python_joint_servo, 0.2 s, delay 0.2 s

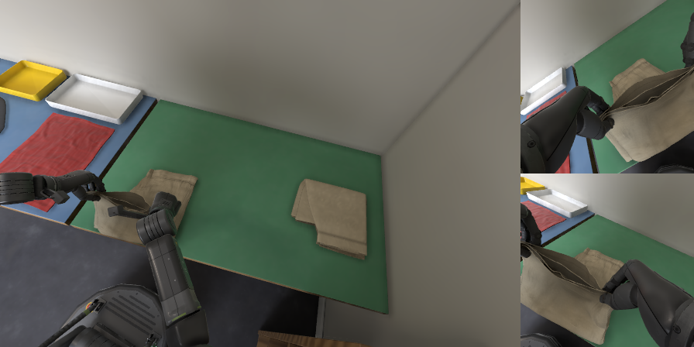R joints 48 43 -63 104 52 -52 45, 470 -92 138, -13 34 -93, 95 31 -2, 0, tips 13 37 126, 17 52 126, 5 51 126, -13 47 122, -27 49 109. L joints 32 33 -51 119 17 -87 69, 427 104 138, 0 -18 -98, -99 -14 2, 1, tips 16 -41 123, 21 -58 126, 3 -57 125, -13 -51 121, -28 -53 109. Torso joints 378. Base. Camera 303 -453 885, 52 15 -84, 43 -89 11
right.servo_j([0.829, 0.750, -1.103, 1.812, 0.914, -0.908, 0.783])
right.gripper.move(0.000)
right.move_thumb(0.013, 0.037, 0.126)
right.move_index(0.017, 0.052, 0.126)
right.move_middle(0.005, 0.051, 0.126)
right.move_ring(-0.013, 0.047, 0.122)
right.move_little(-0.027, 0.049, 0.109)
left.servo_j([0.554, 0.576, -0.889, 2.084, 0.305, -1.514, 1.208])
left.gripper.move(0.001)
left.move_thumb(0.016, -0.041, 0.123)
left.move_index(0.021, -0.058, 0.126)
left.move_middle(0.003, -0.057, 0.125)
left.move_ring(-0.013, -0.051, 0.121)
left.move_little(-0.028, -0.053, 0.109)
torso.move(0.378)
base.move(0.000, 0.000, 0.000)

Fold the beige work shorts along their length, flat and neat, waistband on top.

right.servo_j([0.911, 0.655, -1.157, 1.619, 1.076, -0.986, 0.694])
right.move_thumb(0.017, 0.066, 0.114)
right.move_index(0.019, 0.036, 0.120)
right.move_middle(0.004, 0.043, 0.123)
left.servo_j([0.595, 0.547, -0.846, 1.922, 0.483, -1.494, 1.130])
left.gripper.move(0.000)
left.move_thumb(0.018, -0.058, 0.115)
left.move_index(0.021, -0.046, 0.121)
left.move_middle(0.004, -0.051, 0.122)
